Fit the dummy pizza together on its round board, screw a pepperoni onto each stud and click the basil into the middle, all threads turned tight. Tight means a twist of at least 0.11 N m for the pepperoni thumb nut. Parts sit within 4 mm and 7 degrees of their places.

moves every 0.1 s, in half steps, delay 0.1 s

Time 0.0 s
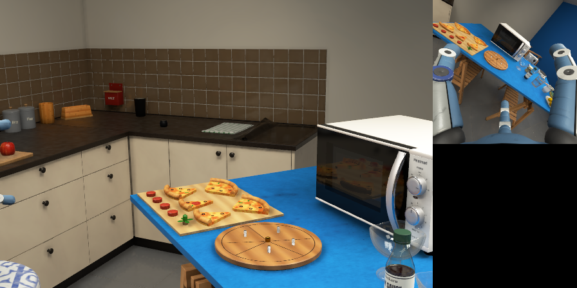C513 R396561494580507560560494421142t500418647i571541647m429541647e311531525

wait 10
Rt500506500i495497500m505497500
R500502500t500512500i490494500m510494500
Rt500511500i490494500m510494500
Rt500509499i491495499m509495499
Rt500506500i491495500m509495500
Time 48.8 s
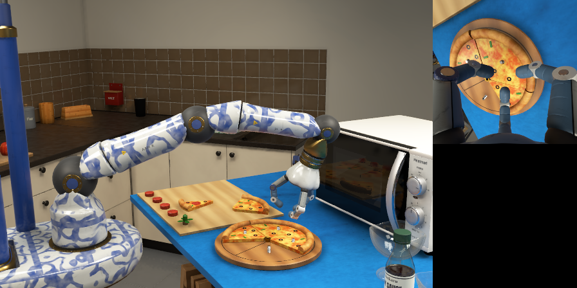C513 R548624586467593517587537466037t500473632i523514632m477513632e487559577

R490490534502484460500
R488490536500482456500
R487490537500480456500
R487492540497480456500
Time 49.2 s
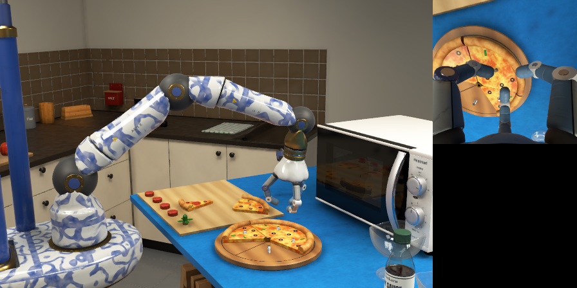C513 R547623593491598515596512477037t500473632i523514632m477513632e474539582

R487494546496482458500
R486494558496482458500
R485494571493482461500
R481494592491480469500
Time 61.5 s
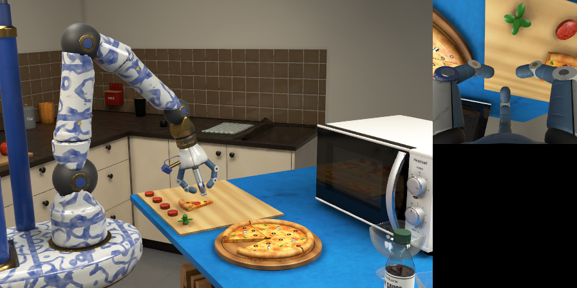C513 R487620620525596507468501595038t500473632i523514633m477514632e420509577

R454514586476396502500
R454516586477396503500
R455520579479394502500
R461526570480394501500
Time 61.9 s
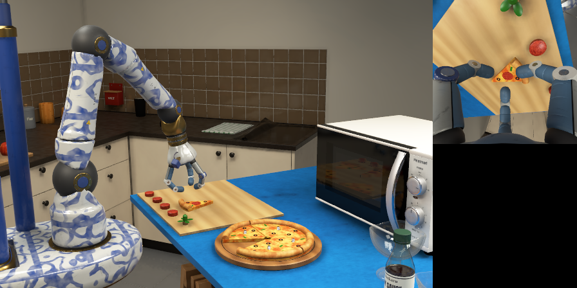C513 R478623636519598507416513553038t500473632i523514633m477514632e424510582

R473540549482394499500
R485548527483398498500
R496544510487418496500
R499530501491442497500
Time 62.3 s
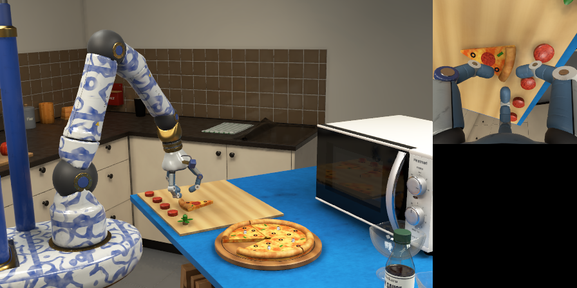C513 R472631645516599507404517479038t500473632i523514633m477514632e432513589

R499516499496470499500
hold
hold
hold
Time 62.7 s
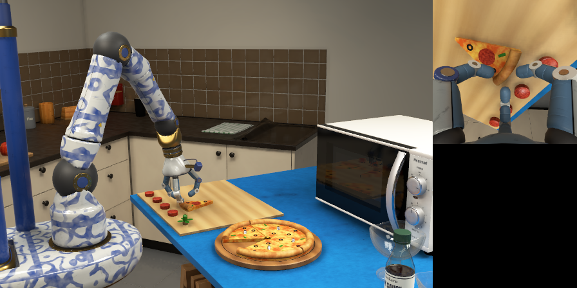C513 R472634645516599507410517460038t500473632i523514633m477514632e435515591

R498514496503498500500t500501500i499499499m501499500
R497528492504498501500t500504499i495497498m504497498
R498528493t500501500i499499500m501499500
R498520496501500501500t500503499i495497498m504497498
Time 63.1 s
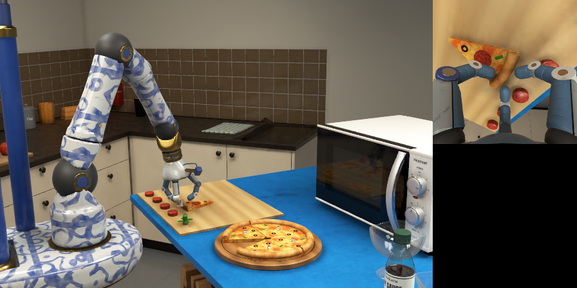C513 R472639644515598509410517460032t500476632i521512631m480512631e437515592

R500512500t500499501i501501501m499500501
R500508500
hold
R500502500m499501501
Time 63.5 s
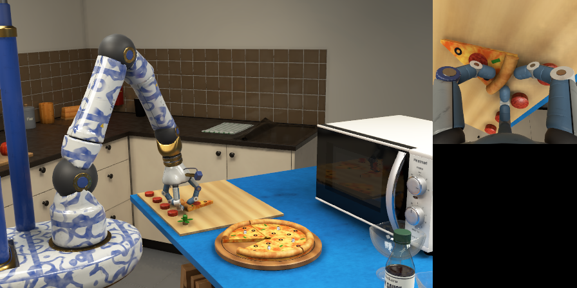C513 R472640644515598509410517460033t500475632i521512632m479512632e438516593

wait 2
Rt500502501i498499500m502499500
Rt500505501i496497500m504497500
Rm504497500
Ri496497500m500499500
Rt500502501i501500500m499500500
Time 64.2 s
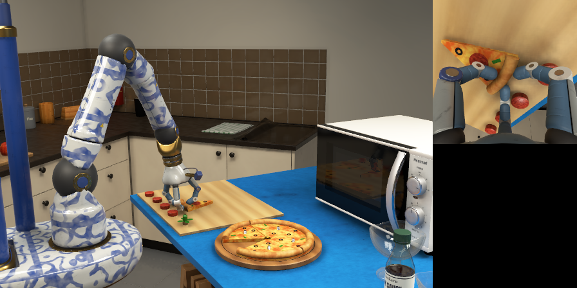C513 R472640644515598509410518460026t500480632i518511633m481511633e438516593

Rt500502501
Rt500503501
Rt500499500i496498498m503498498
Rt500502498i492495496m508495495
Rt500505496i489493493m511493493
R500500500t500506497
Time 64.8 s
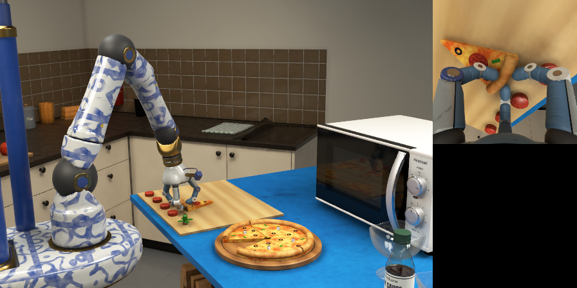C513 R472641644515598509410517460023t500481631i516511632m484511632e438516593

R500494500t500507497i493493495
R500488500t500506498m505493496
R500478500i495492496m504492496
R500468500
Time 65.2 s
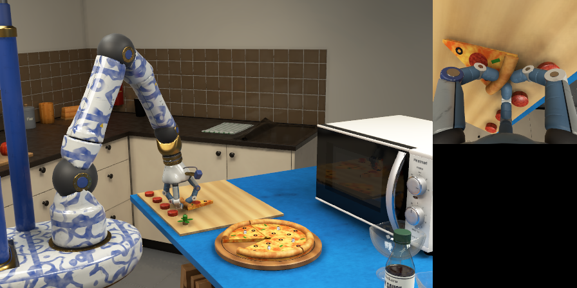C513 R472638644515598509410517460018t500481631i512510631m487511631e437515591

R500460497t500508496i497492496
R500458497
R500472500t500508496i498491496m503492496
hold
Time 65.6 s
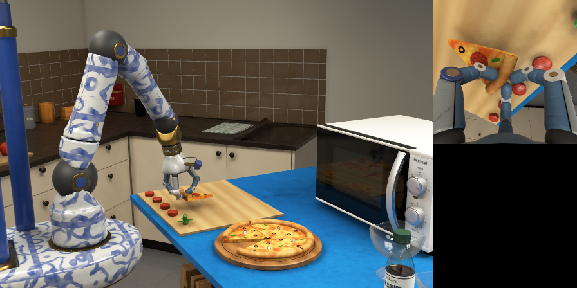C513 R472631644515598509410518460018t500480632i512510631m488510631e433513588

R500500500m502492497
hold
R500498500500504500500
R500492500504526501500
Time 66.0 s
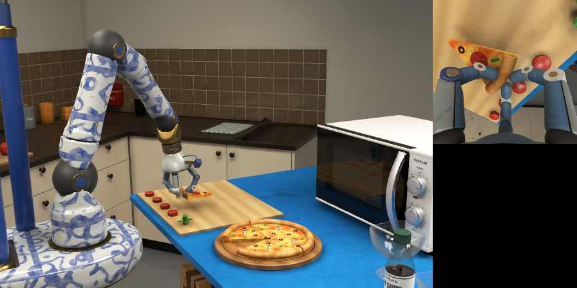C513 R472631644515598509410517460018t500480632i512510631m488510631e432513587

R501484499510552504500i499491496m501491497
R501472496513578507500
R505466489514596508500
R511472471517604508500t500509495i500491497m500491497
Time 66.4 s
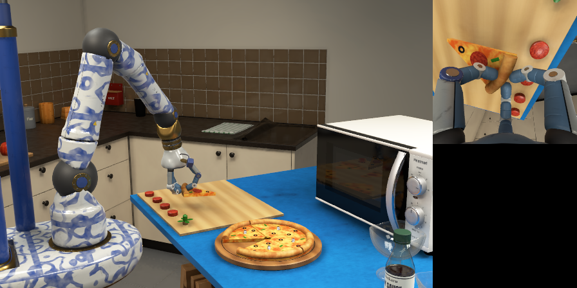C513 R472626643515598509401515503018t500480632i512509631m488509631e429512586

R519482454517604508500
R521488443517604508500
R523492441517606508500
R523494441519606507500
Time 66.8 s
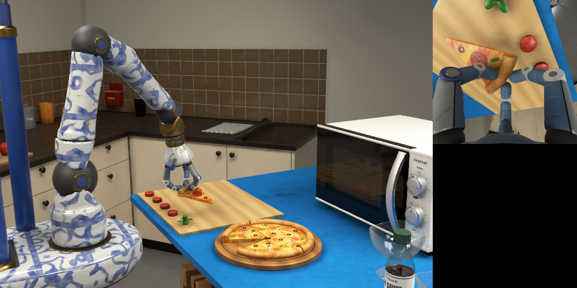C513 R477623632516598510439502579018t500480632i512509631m488509631e422510580

R524494440519604507500
R524494440517604508500
R524494440517604508500
R524494440519604507500
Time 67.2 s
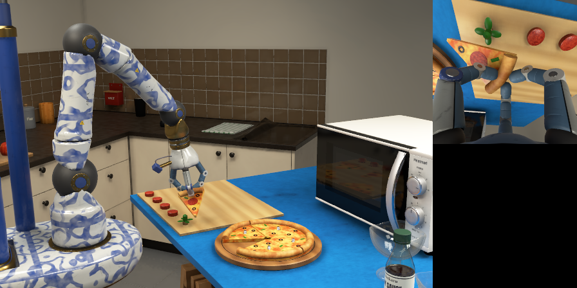C513 R482622619518598510512488599018t500480632i512509631m488509631e419509576

R524494440520604508500
R524496440520604508500
R524498440520604508500
R524500440520606508500
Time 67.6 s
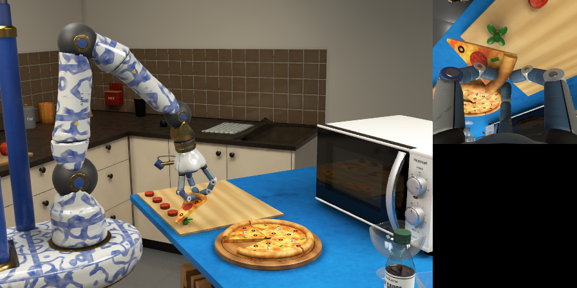C513 R487621607520598510577478560018t500480632i512509631m488509631e417509574

R522500439520606508500t500510494m499491497
R523500441521604507500
R523500441521602507500
R524502440523604508500
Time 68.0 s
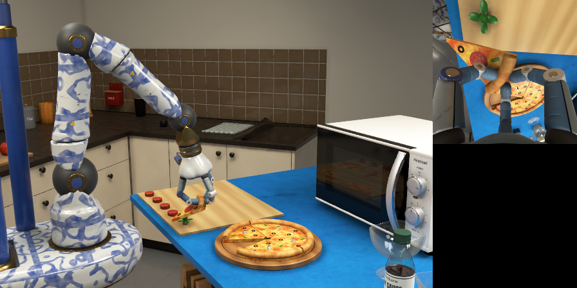C513 R492621594521597510597480485018t500480632i512509631m487509631e418509572

R524504440523604508500
R524504440523604508500
R524504440523604508500
R524506440523602508500
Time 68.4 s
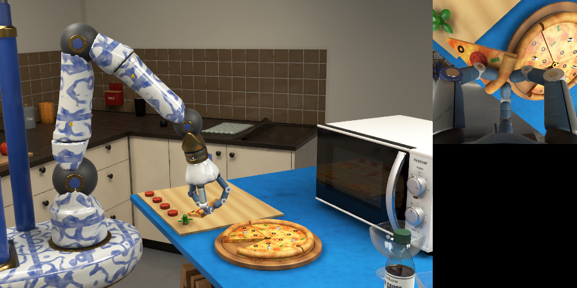C513 R497622583523597510566492425018t500480632i512509631m487509631e420509571

R523506441523602508500
R523506441524604506500
R523508441526604508500
R521510446526602508500
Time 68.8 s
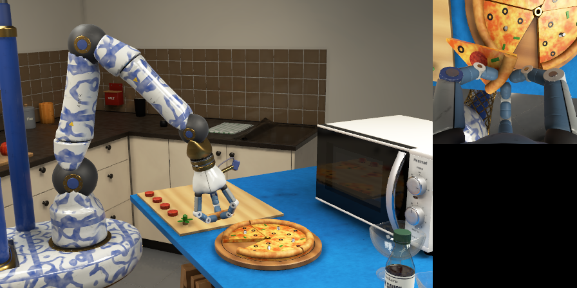C513 R503623569524596511487514402018t500480632i512509631m487509631e426510570

R520516453526602508500
R513526469526602508500
R508532483524600509500
R501528493520580508500
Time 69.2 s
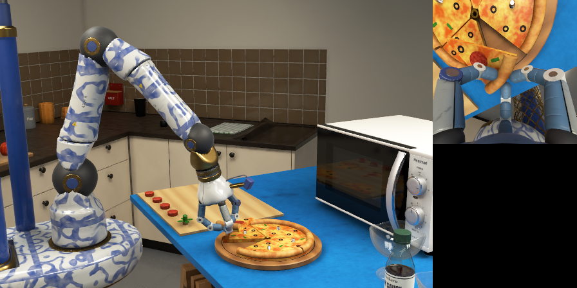C513 R506629561525596511423527442018t500480632i512509631m487509631e433512570

R500518497514556505500
R500508500507528501500
hold
R500500500500500500500
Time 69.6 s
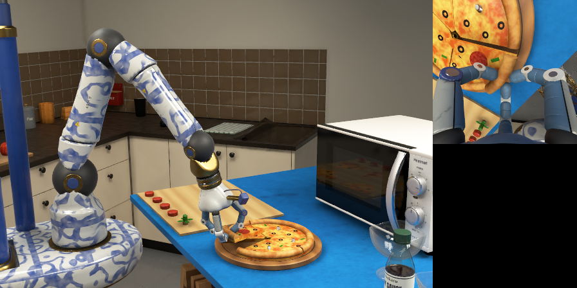C513 R506631561526596510410528466018t500480632i512509631m487509631e436512571

hold
R500500500
R496506502500498503500
R492514500499496504500
R496516499500498503500
R499516499
